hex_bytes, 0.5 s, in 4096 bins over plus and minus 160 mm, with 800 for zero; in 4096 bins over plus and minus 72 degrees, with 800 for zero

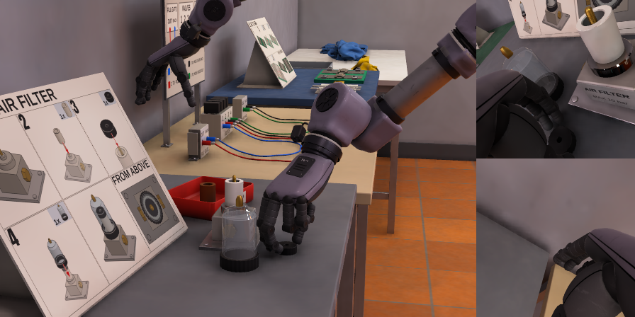R -150 237 1565, 0 100 0, -94 0 34, 96, tips 15 -12 123, 26 105 124, 5 106 125, -16 106 122, -40 102 103. L 75 391 1122, 0 100 0, 73 0 68, 37, tips 15 -22 124, 23 -74 125, 5 -74 125, -11 -40 66, -27 -37 60. Base. Camera 410, 0 23 97, 100 0 0

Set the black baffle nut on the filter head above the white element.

8008008008008008000008008008008008008008008008008008008008008008007FF801825800800800DDE80278C7F67FA858804800856802800800800800800800800800800
